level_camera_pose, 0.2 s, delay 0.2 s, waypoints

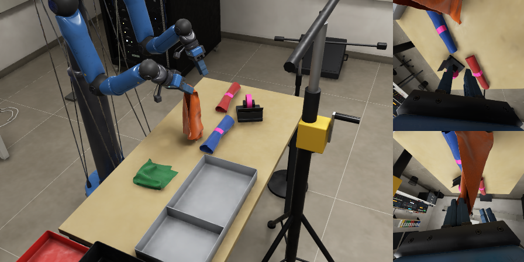R -81 879 1443, 64 68 37, -70 32 63, 5. L -22 915 1660, 36 92 -18, -37 32 87, 28. Base. Camera 1165, -4 60 80, 100 6 0
R480720611564568537430532563005 L495729665536592482463532587028 B500500500

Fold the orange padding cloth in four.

R478713611559570541423533554000 L492730669542589479485529594031
